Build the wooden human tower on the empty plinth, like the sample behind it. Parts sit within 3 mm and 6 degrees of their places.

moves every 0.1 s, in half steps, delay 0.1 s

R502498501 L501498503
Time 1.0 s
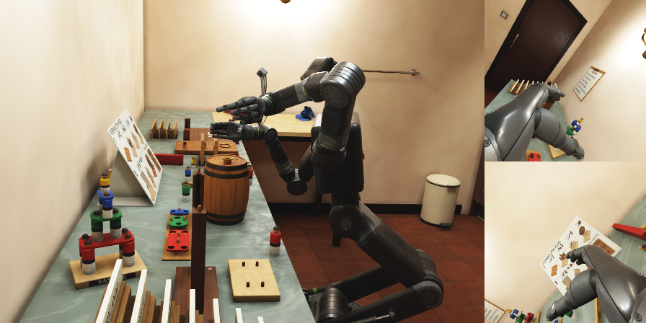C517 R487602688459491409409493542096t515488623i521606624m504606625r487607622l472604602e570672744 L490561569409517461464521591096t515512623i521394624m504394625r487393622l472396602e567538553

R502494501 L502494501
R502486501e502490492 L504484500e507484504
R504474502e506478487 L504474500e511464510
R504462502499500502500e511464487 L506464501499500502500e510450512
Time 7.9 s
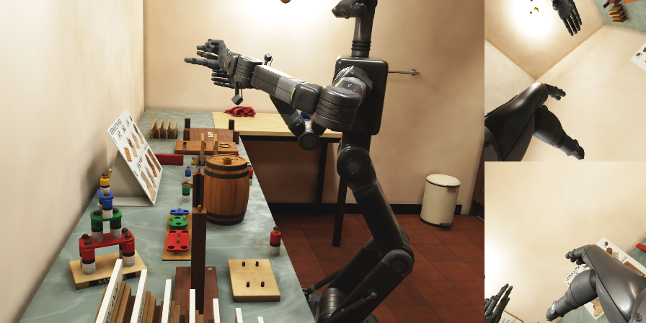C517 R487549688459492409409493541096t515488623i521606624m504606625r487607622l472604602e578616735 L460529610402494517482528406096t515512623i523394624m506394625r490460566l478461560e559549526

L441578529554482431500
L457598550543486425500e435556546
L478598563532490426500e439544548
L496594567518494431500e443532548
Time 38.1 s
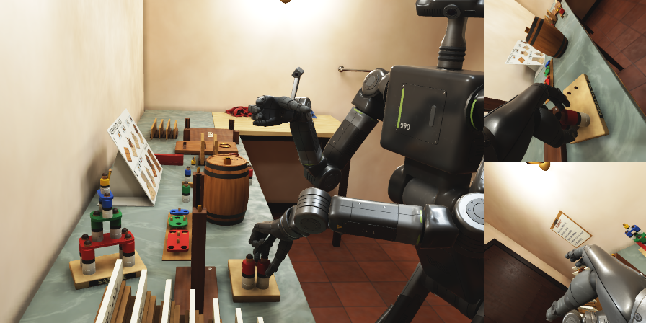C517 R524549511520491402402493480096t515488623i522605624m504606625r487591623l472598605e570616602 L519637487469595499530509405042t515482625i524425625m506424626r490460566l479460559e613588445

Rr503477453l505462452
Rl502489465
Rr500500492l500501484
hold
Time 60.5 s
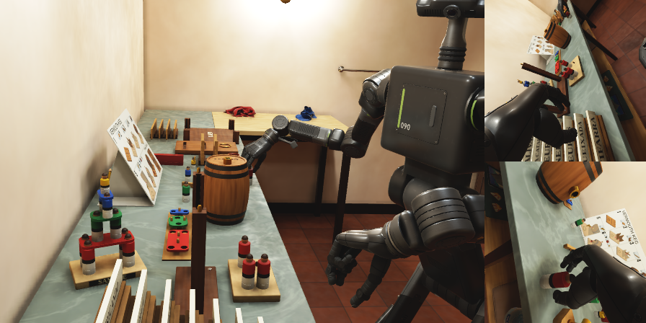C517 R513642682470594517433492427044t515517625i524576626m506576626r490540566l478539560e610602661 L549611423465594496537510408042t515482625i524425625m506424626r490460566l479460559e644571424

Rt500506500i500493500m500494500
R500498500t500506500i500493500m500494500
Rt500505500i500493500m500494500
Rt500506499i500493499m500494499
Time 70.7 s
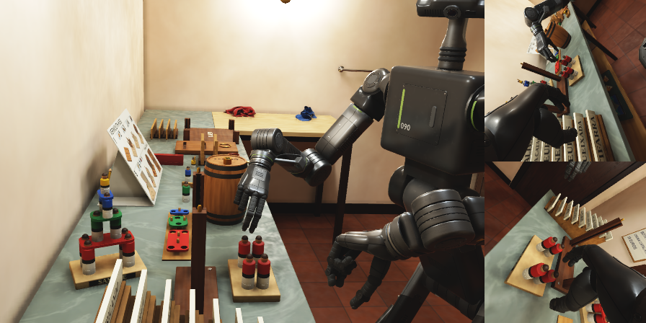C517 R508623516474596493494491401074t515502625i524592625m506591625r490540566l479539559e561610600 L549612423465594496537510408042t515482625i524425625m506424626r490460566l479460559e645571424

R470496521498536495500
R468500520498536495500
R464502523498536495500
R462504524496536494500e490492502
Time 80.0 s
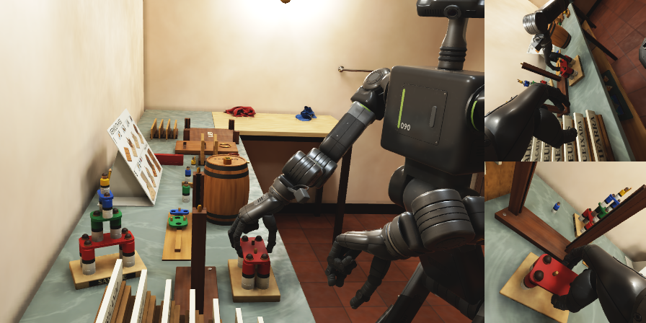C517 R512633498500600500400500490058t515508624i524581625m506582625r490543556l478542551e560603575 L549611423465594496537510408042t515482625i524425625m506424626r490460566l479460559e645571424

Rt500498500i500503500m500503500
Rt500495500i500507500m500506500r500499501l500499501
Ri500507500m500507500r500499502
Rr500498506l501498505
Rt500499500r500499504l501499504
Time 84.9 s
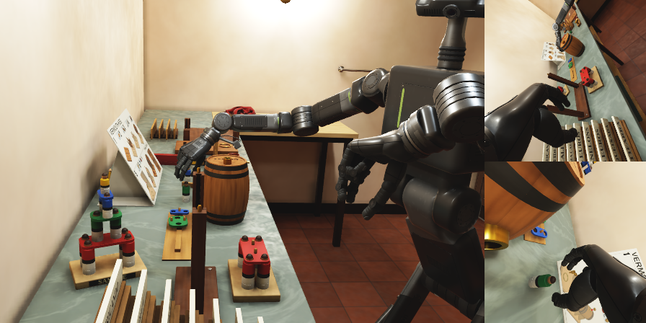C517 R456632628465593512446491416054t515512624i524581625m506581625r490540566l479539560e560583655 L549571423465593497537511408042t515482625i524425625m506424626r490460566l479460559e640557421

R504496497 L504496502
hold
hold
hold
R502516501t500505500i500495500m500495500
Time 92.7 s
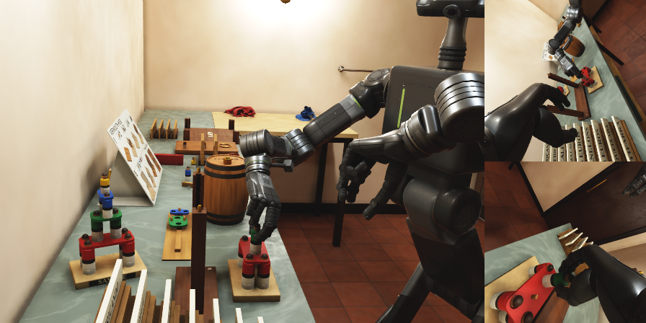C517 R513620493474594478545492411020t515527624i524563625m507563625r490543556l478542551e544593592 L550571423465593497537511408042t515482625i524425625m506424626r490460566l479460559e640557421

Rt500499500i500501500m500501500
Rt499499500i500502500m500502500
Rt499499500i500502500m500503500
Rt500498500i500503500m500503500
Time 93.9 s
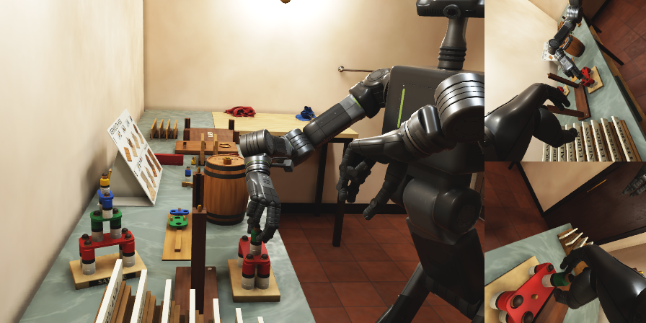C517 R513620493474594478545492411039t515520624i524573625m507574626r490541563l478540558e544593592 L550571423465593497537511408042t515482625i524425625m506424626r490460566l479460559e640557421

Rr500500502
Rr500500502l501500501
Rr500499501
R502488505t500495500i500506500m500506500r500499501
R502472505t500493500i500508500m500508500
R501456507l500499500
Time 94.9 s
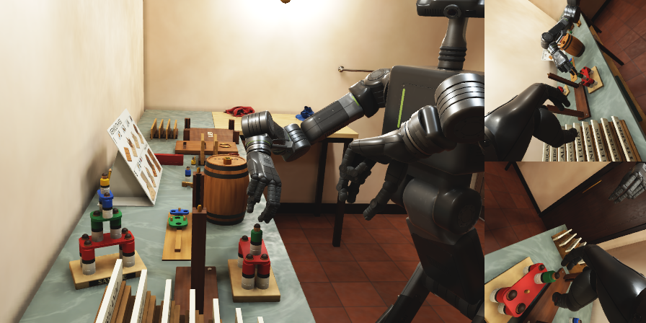C517 R513608499473594478543491410054t515513624i524581625m507582626r490540566l479539559e542590595 L550571422465593497537511408042t515482625i524425625m506424626r490460566l479460559e640557421

R489458604496516498500
R490464602496516500500
R491470605496518500500
R489474604498518499500
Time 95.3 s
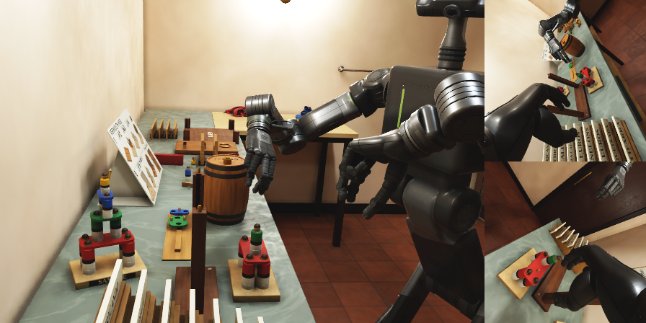C517 R511599521470593479531489406054t515513624i524581625m507582626r490540566l479539559e542589614 L550571423465593497537511408042t515482625i524425625m506424626r490460566l479460559e640557421

R487474607498518499500
R487476607498518499500
R487480607497518501500
R486484607497518501500
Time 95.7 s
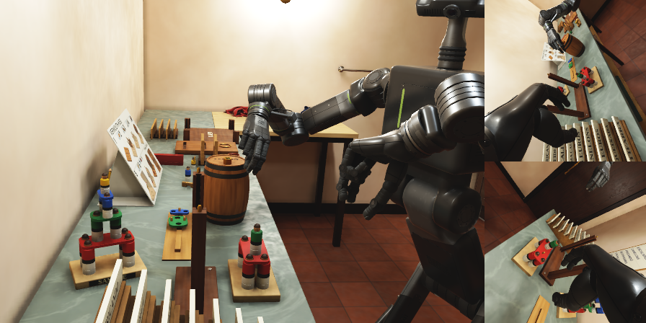C517 R508594544468593482517487402054t515513624i524581625m507582626r490540566l479539559e547587634 L550571423465593497537511408042t515482625i524425625m506424626r490460566l479460559e640557421

R486486607497520501500
R486488607497520501500
R483492607496520503500
R484496606498518504500
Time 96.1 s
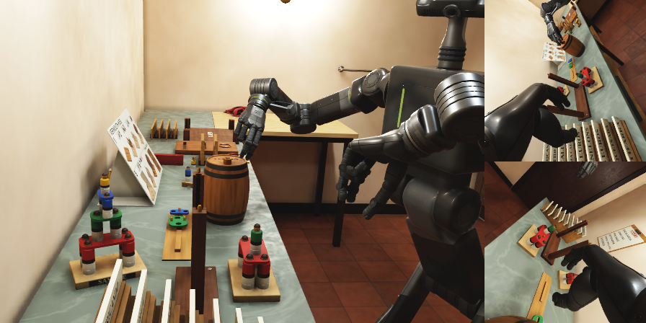C517 R505591567464592484503484401054t515513624i524581625m507582626r490540566l479539559e557581654 L550571423465593497537511408042t515482625i524425625m506424626r490460566l479460559e640557421

R481498607499520502500
R480500604499522502500e563456562
R481504602500522504500e561504534
R481508602500520504500e558540513
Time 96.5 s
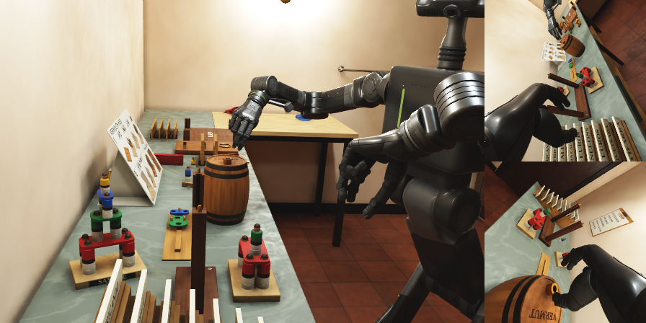C517 R500591590460591489488482402054t515513624i524581625m507582626r490540566l479539559e571571670 L550571423465593497537511408042t515482625i524425625m506424626r490460566l479460559e640557421

R479514606501522503500
R478516605501524503500
R476520604501526503500
R477522602503526504500
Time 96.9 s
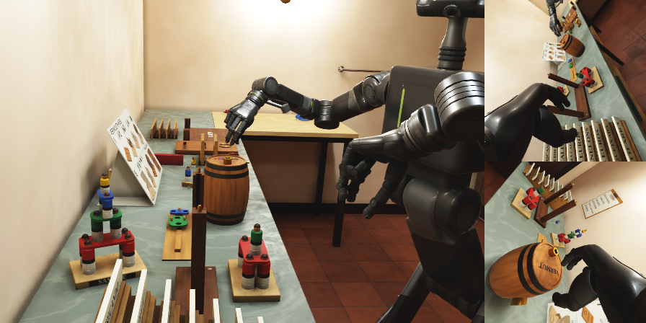C517 R495594613456590495473481406054t515513624i524581625m507582626r490540566l479539559e583579672 L550571423465593497537511408042t515482625i524425625m506424626r490460566l479460559e640557421

R477526602503526504500
R476526599503526504500
R474526599504528502500
R475528597504528502500
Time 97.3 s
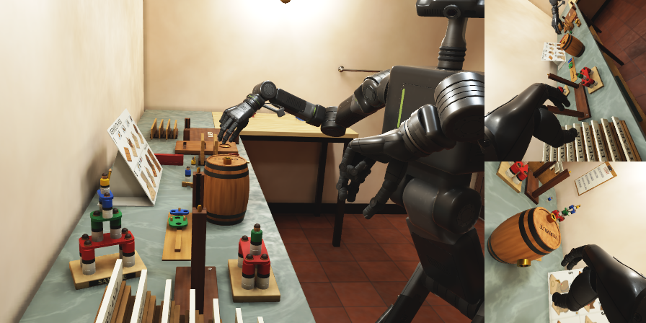C517 R489600638454588506453482413054t515513624i524581625m507582626r490540566l479539559e591586671 L550571423465593497537511408042t515482625i524425625m506424626r490460566l479460559e640557421

R474530599504530502500
R475530597504530502500
R475530597504532502500
R473530596503532504500
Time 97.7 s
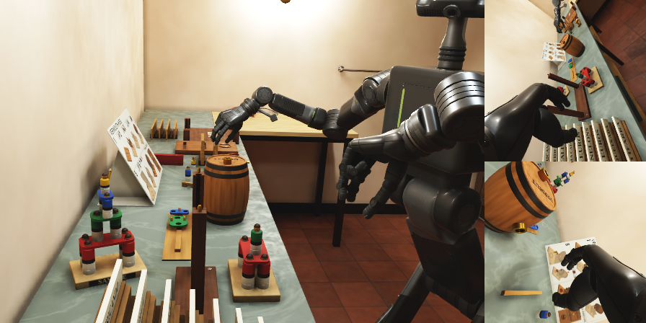C517 R484606657455588516438482424054t515513624i524581625m507582626r490540566l479539559e593588670 L550571423465593497537511408042t515482625i524425625m506424626r490460566l479460559e640557421

R473532596502532501500e494498499
R474534594502532501500e488494501
R475536592504532502500
R475538592504534500500
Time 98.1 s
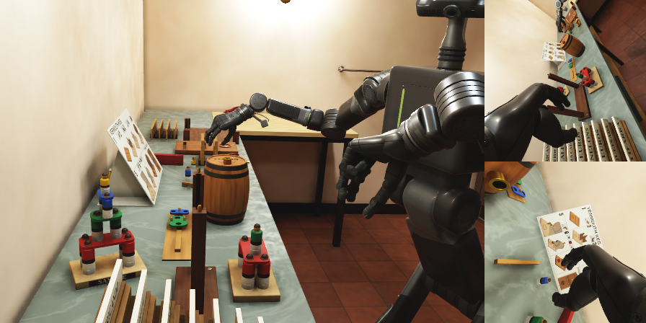C517 R479614679460587528421482441054t515513624i524581625m507582626r490540566l479539559e591588670 L550571423465593497537511408042t515482625i524425625m506424626r490460566l479460559e640557421

R474540590504534500500
R474544585502532501500
R476548577502528501500
R482546560503522499500
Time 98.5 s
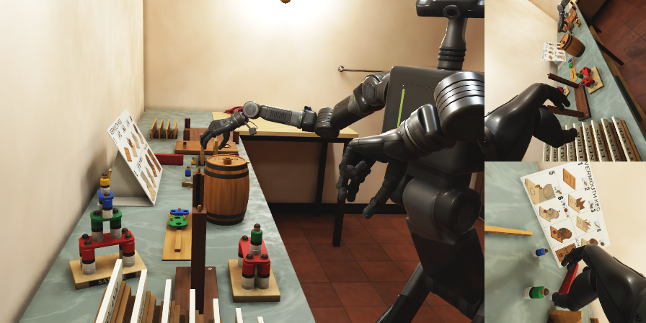C517 R474624699468587538409484461054t515513624i524581625m507582626r490540566l479539559e584587668 L550571423465593497537511408042t515482625i524425625m506424626r490460566l479460559e640557421

R489542537503516499500
R494528517502508501500
R498512504
R501500498
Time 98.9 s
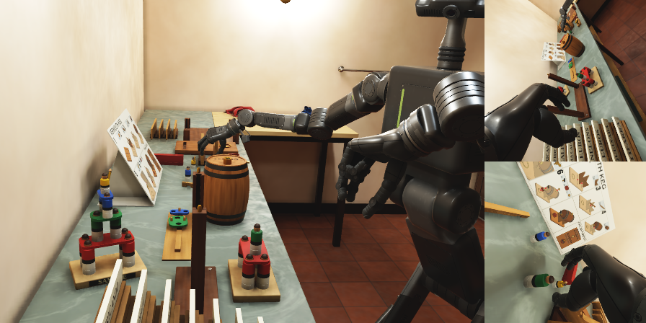C517 R471632707472587541406484470054t515513624i524581625m507582626r490540566l479539559e577587665 L550571423465593497537511408042t515482625i524425625m506424626r490460566l479460559e640557421

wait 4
R501496498
R500496496
hold
hold
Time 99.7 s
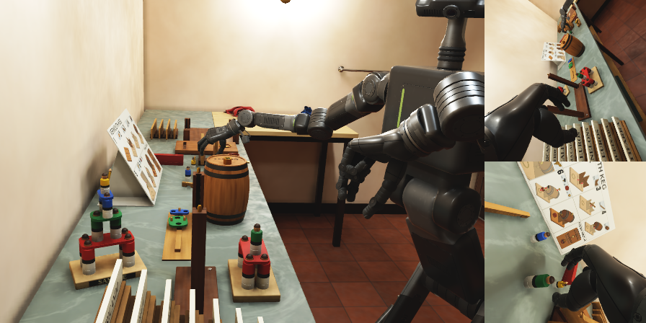C517 R471632706472587542406484470054t515513624i524581625m507582626r490540566l479539559e577587665 L550571423465593497537511408042t515482625i524425625m506424626r490460566l479460559e640557421

hold
R503514499t500506500i500495500m500495500
R503532499
R503538499t500505500i500495500m500494500
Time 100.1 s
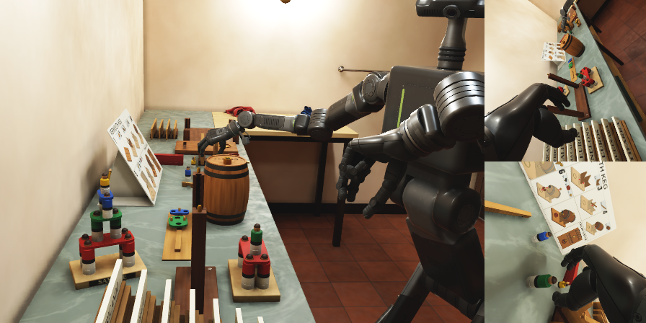C517 R471634706472587542406484470048t515516624i524578625m507579626r490540566l479539559e577587665 L550571423465593497537511408042t515482625i524425625m506424626r490460566l479460559e640557421

R503536499t500504500i500495500m500494500
R503532499t500504500i500495500m500494500
R500526500i500495500m500494500
R500514500t500504500i500495500m500494500
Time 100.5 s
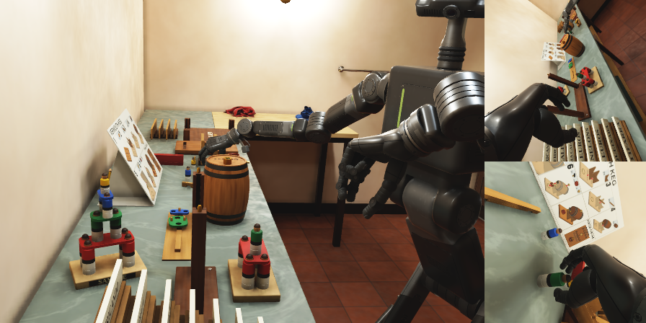C517 R471642706472587542406484470036t515521624i524572625m507571626r490540566l479539559e575590662 L550571423465593497537511408042t515482625i524425625m506424626r490460566l479460559e640557421

Rt500504500i500495500m500494500
R503498499t500504500i500495500m500494500
Rt500504500i500495500m500494500
Rt500504500i500495500m500494500
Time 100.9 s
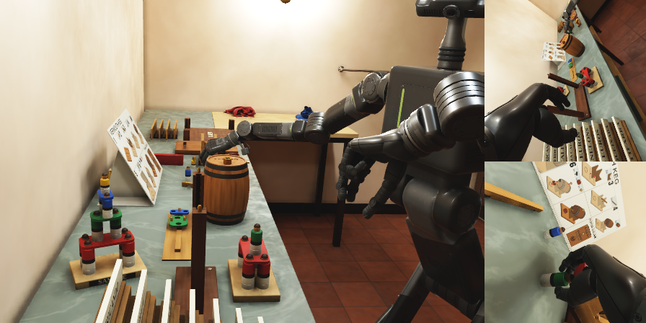C517 R471644706472587542406484470025t515525624i524566625m507564626r490540566l479539559e574590661 L550571423465593497537511408042t515482625i524425625m506424626r490460566l479460559e640557421

Rt500499500i500495500m500499499
R501498498t500502500i500499500m500498499
Rt500508498i499498499m499496498r500500499
R501494498t501513497i499497498m499494498r500500497l501500498
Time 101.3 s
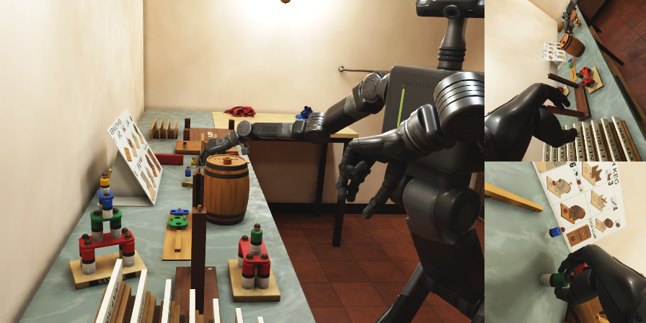C517 R471644706472587542406484470023t515525625i524563626m507562626r490540566l479539559e574590661 L550571423465593497537511408042t515482625i524425625m506424626r490460566l479460559e640557421

R501480498t501511497
R504464497i499495499m500494498r500500497l501500497
R512452486499494502500r500500497
R524444469499488502500t500510498r500500497l501500497
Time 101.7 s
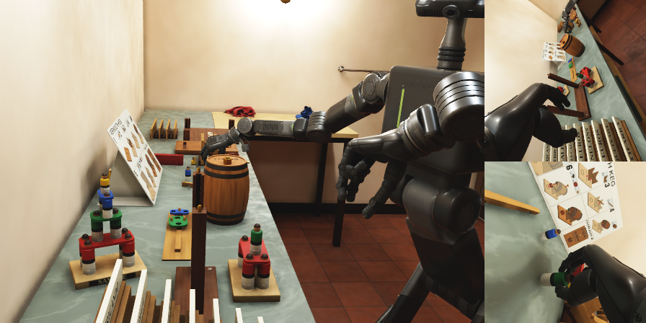C517 R472639705472587541406484470021t515527624i524563625m506561626r490540563l479539556e576590662 L550571423465593497537511408042t515482625i524425625m506424626r490460566l479460559e640557421

R537444447496480503500
R549446428494474504500t501512497i499494498m500494498r500500497l500500498
R556450418495470502500t501514497m500493498l500501498
R555454415495468502500r500501497
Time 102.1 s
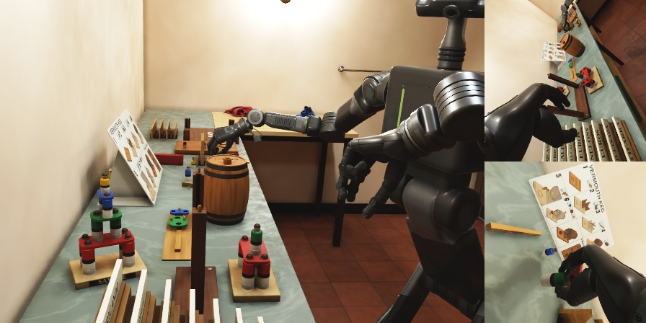C517 R480628693464587534413481455020t515526624i524562625m506561626r491540559l479539554e589590668 L550571423465593497537511408042t515482625i524425625m506424626r490460566l479460559e640557421

R552458416495468502500l500501499
R551460414495466502500i499494498m500493497l500501499
R552462412495466502500
R550464411496466500500r499501499l500501499
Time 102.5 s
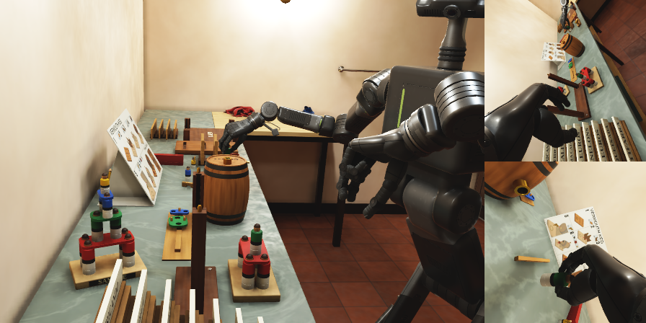C517 R491619674456587522426478436020t515527624i524563625m507561626r491540557l479540552e602592669 L550571423465593497537511408042t515482625i524425625m506424626r490460566l479460559e640557421

R550468411496466500500
R549470408496466500500
R548474407496464498500t500514496r500502499
R546478407496464498500
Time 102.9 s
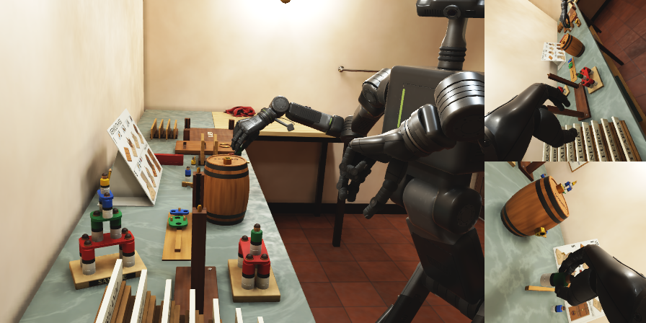C517 R502612654452587508444477420020t515527625i524562625m507561626r490541556l478541551e610593669 L550571423465593497537511408042t515482625i524425625m506424626r490460566l479460559e640557421

R544482406496464498500
R543484403498464499500
R539488401498464499500
R538492400501464498500e488492505
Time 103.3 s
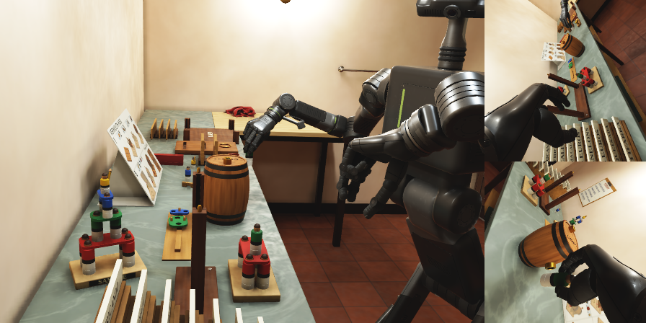C517 R511608632452588495467476409020t515527624i524562625m507561626r490543556l478541551e612593669 L550571423465593497537511408042t515482625i524425625m506424626r490460566l479460559e640557421

R535494401503462499500e480488508
R533498400503462499500e471490508 L500500500
R532502398502462501500e462490506
R530504399502464501500
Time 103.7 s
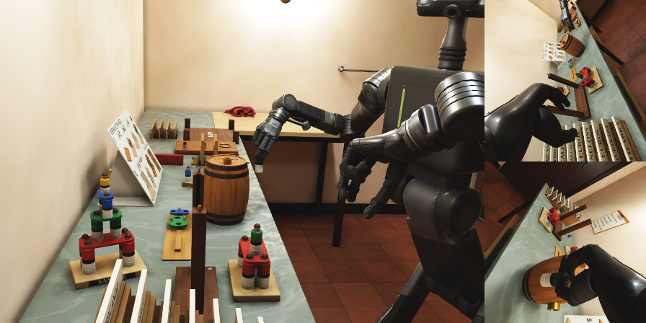C517 R519608610456588484494479403020t515527624i524562625m507561626r490543556l478541551e608591670 L550571423465593497537511408042t515482625i524425625m506424626r490460566l479460559e640557421

R523504398502464501500
R520506396504464502500
R516508394504462502500
R511508396503462504500
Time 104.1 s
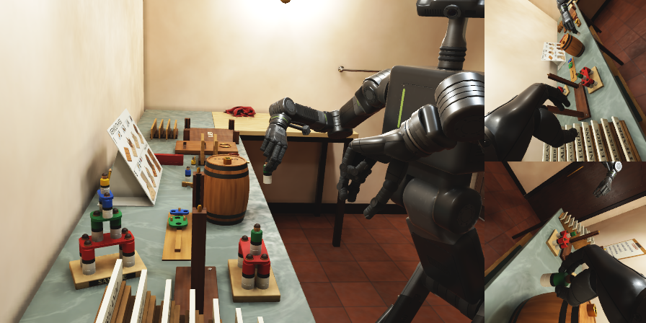C517 R525610587461589475521482404020t515527624i524562625m507561626r490543556l478541551e595588671 L550571423465593497537511408042t515482625i524425625m506424626r490460566l479460559e640557421

R506506396503464504500e407512454
R503506394501464503500e412536430
R497504392501464503500e415546409
R493502392500464504500e420544396
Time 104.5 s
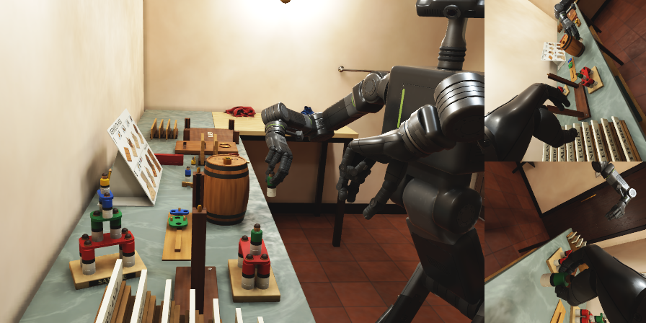C517 R526612564467589467547485413020t515527624i524562625m507561626r490543556l478541551e575590662 L550571423465593497537511408042t515482625i524425625m506424626r490460566l479460559e640557421

R489498395500464504500e425534390
R485498395500464504500
R480494395500464504500
R477492397499466502500
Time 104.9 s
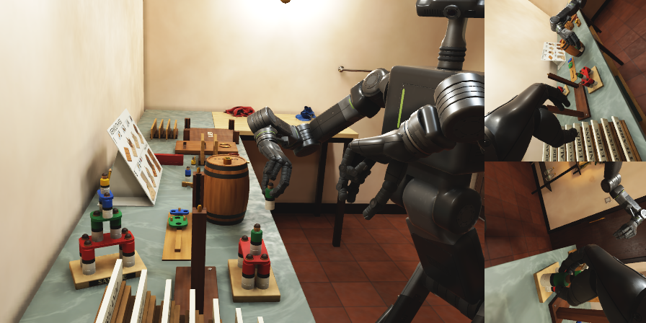C517 R523612540475588460569487429020t515527624i524562625m507561626r490543556l478541551e558597638 L550571423465593497537511408042t515482625i524425625m506424626r490460566l479460559e640557421

R474492398499468502500
R471492401498468504500
R470490407498470504500
R471490414499472502500
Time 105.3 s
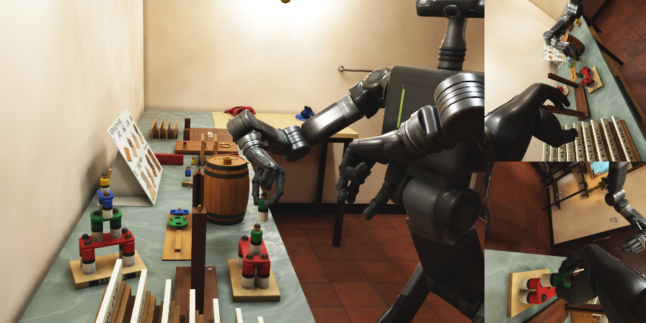C517 R517611517484588454585488448020t515527624i524562625m507561626r490543556l478541551e545594612 L550571423465593497537511408042t515482625i524425625m506424626r490460566l479460559e640557421

R476496435499478502500
R482500455499484502500
R489500481
R496498498
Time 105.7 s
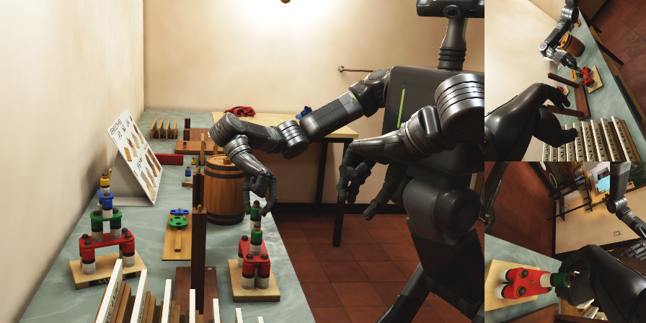C517 R513610504491587452592489462020t515527624i524562625m507561626r490543556l478541551e540586592 L550571422465593497537511408042t515482625i524425625m506424626r490460566l479460559e640557421

R500500504
hold
R501500503
R502508501498500499500
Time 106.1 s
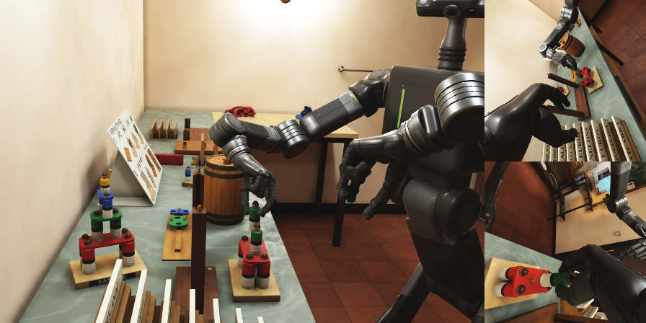C517 R512611504491587452592489462020t515527624i524562625m507561626r490543556l478541551e540586591 L550571423465593497537511408042t515482625i524425625m506424626r490460566l479460559e640557421

R502518501497500501500
R503522504
R502522505
R500518504
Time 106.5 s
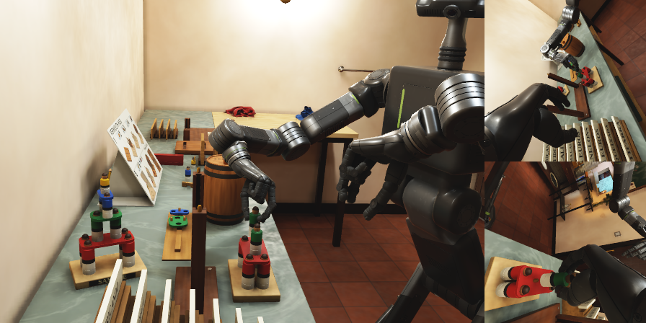C517 R512615504490587451592489462020t515527624i524562625m507561626r490543556l478541551e541587591 L550571423465593497537511408042t515482625i524425625m506424626r490460566l479460559e640557421

R501514503
R502512501
R501512503
R502514505
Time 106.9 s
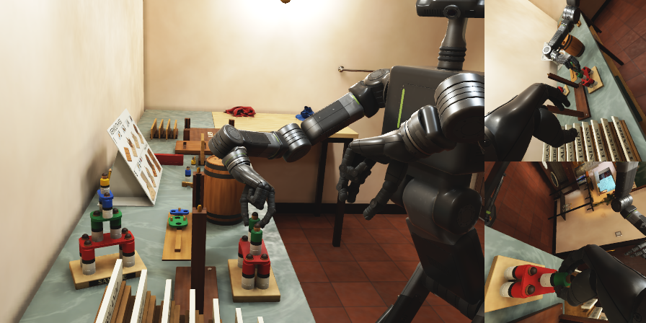C517 R512618503490587451592489462020t514527624i524562625m507561626r490543556l478541551e542589591 L550571423465593497537511408042t515482625i524425625m506424626r490460566l479460559e640557421

R501518507
hold
hold
hold
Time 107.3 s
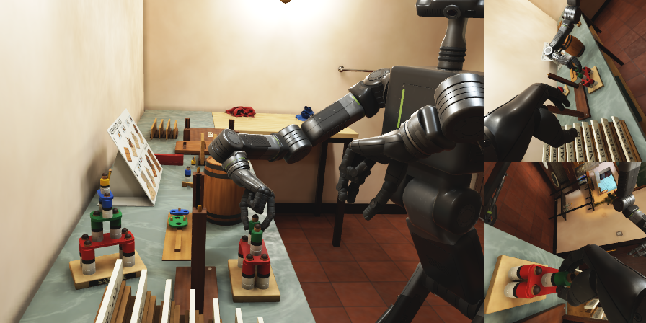C517 R512621504491587451592489462019t513528624i524563625m507560625r490543556l478541551e542589591 L550571423465593497537511408042t515482625i524425625m506424626r490460566l479460559e640557421

hold
hold
R501498503t503513497m499495498l500501500
R500500504
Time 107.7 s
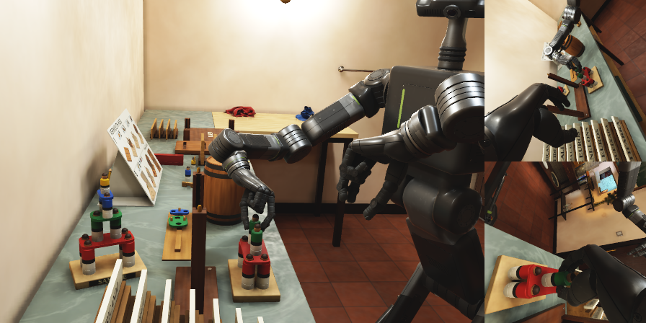C517 R512621504490587451592489462019t513528624i524563625m507560625r490543556l478541551e542589591 L550571423465593497537511408042t515482625i524425625m506424626r490460566l479460559e640557421

R502500505
R502498505
hold
hold
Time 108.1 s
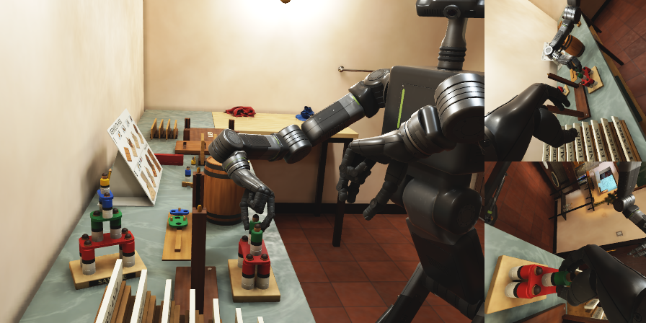C517 R512621504490587451592489462018t514528624i524564625m506559625r490543556l478542551e542590591 L550571423465593497537511408042t515482625i524425625m506424626r490460566l479460559e640557421

Rt502509498i499494499m500497499
Rt501503500i500498500m500499500
Rt500499500i500501500m500501500
Rt500499500m500501500
